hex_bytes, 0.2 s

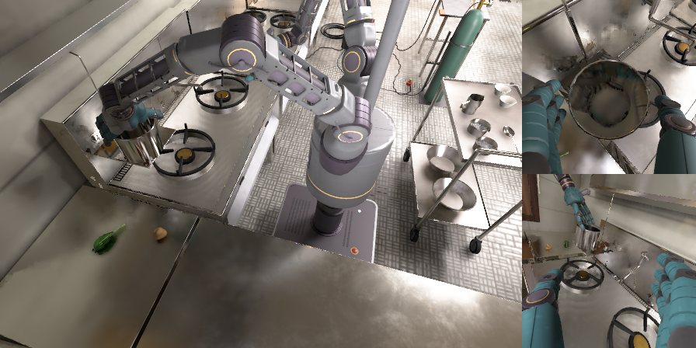R -127 798 1381, -89 15 -43, -46 -30 84, 202, tips 0 -119 232, 37 116 235, 0 116 235, -37 116 235. L -560 824 941, -29 79 55, 88 -1 48, 202, tips 0 120 232, 37 -117 235, 0 -117 234, -37 -117 234. Camera 1995, -2 78 63, 100 2 0

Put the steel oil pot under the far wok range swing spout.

7FF8017FE7FF8008000008008008008008008008008008008008008007D98068CA7FF800801000800800800800800800800800800800800800
